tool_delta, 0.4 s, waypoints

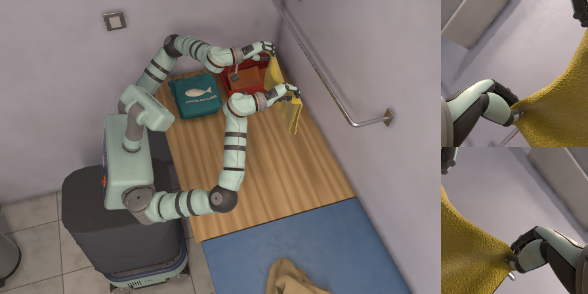R 237 956 875, 77 59 23, 56 -81 17, 4, tips 13 33 103, 17 49 105, 4 49 104. L 177 957 1071, 77 59 24, -56 81 -17, 4, tips 13 -33 103, 18 -48 104, 4 -50 104. Base. Camera 2265, 0 82 57, 100 0 0

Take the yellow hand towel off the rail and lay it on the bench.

R519372597509500500497t501514494i500489496m500496498 L482628596490500500496t502485494i499510496m500505498 B500500500
